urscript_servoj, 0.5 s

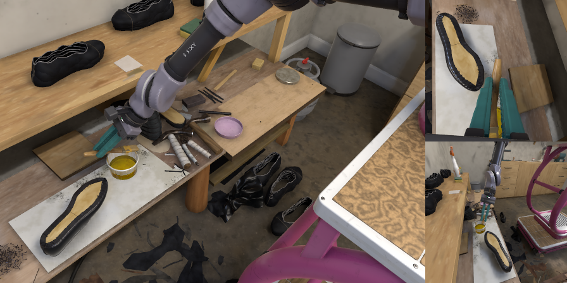R joints 9 99 35 66 63 5 16, 897 163 186, 33 54 -77, 94 -23 25, 10. Camera 264 489 945, 43 -55 -72, -71 -69 10
servoj([0.1552, 1.7322, 0.6128, 1.1597, 1.0936, 0.0870, 0.2712])
rq_move(222)

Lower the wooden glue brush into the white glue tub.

servoj([0.4156, 2.0371, 1.1086, 1.1288, 0.9458, -0.1351, 0.1465])
rq_move(255)
